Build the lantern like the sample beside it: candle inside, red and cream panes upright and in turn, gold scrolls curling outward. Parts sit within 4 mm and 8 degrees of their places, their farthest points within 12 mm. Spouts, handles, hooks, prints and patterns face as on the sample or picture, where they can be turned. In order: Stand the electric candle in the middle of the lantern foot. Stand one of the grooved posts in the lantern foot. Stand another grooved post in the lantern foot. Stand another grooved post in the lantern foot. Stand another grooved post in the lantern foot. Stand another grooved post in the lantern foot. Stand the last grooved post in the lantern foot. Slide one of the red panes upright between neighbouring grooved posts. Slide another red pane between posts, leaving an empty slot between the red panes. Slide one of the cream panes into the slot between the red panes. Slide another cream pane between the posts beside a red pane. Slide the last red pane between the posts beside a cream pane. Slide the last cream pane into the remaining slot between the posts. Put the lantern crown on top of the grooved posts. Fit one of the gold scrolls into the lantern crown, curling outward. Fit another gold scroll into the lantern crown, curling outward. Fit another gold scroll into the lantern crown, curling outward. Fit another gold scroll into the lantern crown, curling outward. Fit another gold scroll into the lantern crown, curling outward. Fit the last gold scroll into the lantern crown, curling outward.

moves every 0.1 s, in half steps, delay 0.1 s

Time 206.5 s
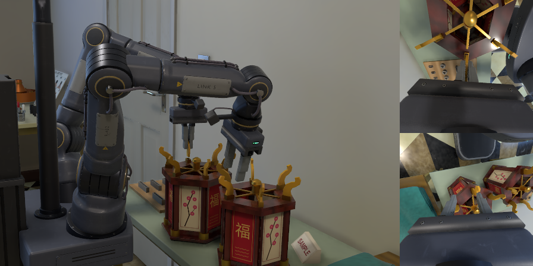C513 R522591539486596526455471584048e455528506 L493601635500600500405500469006e421519657

L498516502
L498518502
L496522501
L496524501
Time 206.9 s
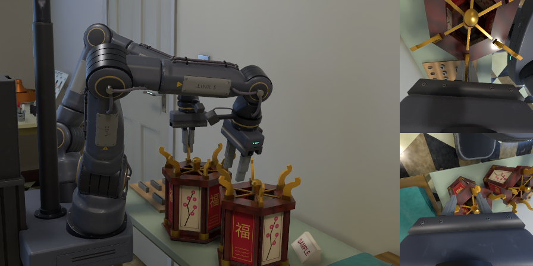C513 R522591539486596526455471584048e455528506 L493605635500600500405500469006e422519657

hold
L498516502500500500500
L498510502
L496504501
hold
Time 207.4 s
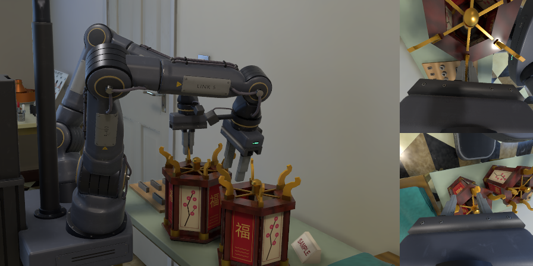C513 R522591539486596526455471584048e455528506 L493606635501600500405501469006e423519656

hold
hold
L498504502500500500517
hold
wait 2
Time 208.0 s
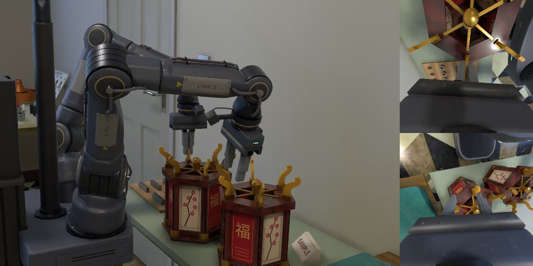C513 R522591539486596526455471584048e455528506 L493606635500600500405500469006e423519656

hold
hold
hold
hold
L496474499498500500528
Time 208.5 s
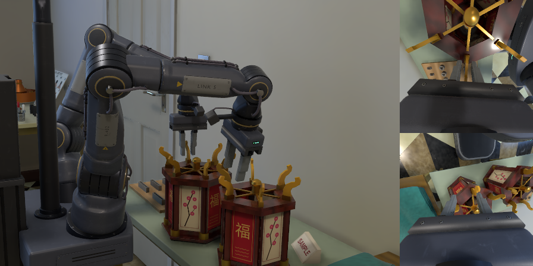C513 R522591539486596526455471584048e455528506 L493606635500600500405500469023e423520656

L496448501
L489428506
L475426514502504500500
L446432534502518500500
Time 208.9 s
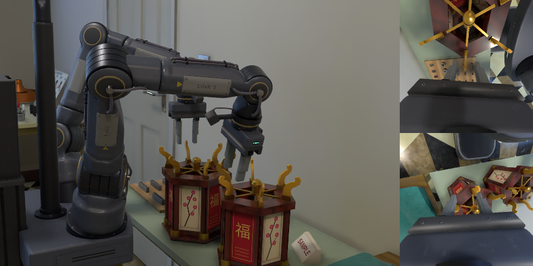C513 R522591539486596526455471584048e455528506 L492595636500600499405500469047e419518657

L416444556500532500500
L398458567500544500500
L394468566502548502500
L410482557502534502500
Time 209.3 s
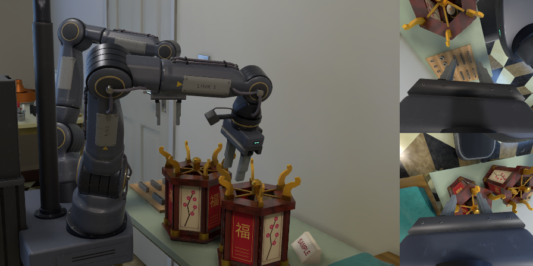C513 R522591539486596526455471584048e455528506 L474584648501600500400501495051e400516663

L428492547500520502500
L453506531
L473514516
L487510506
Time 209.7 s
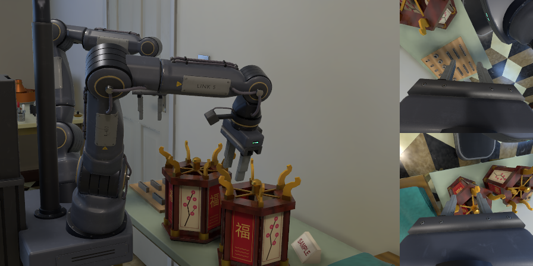C513 R522591539486596526455471584048e455528506 L461583656500600500400500508051e384517666

hold
hold
hold
hold
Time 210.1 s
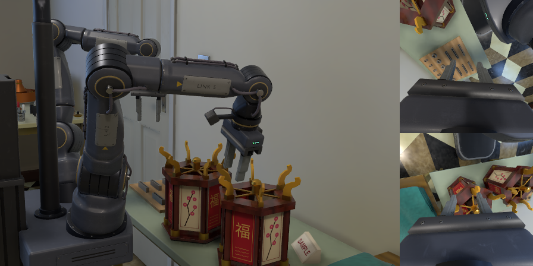C513 R522591539486596526455471584048e455528506 L460584657500600500400500508051e383517666

hold
hold
hold
hold
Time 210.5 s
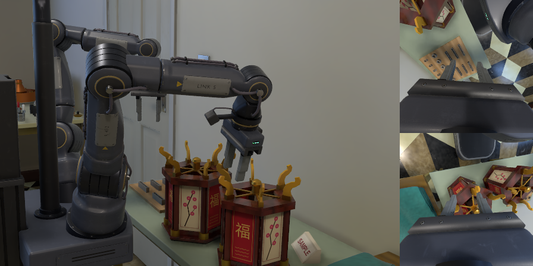C513 R522591539486596526455471584048e455528506 L460584656500600500400500508051e383517666

done
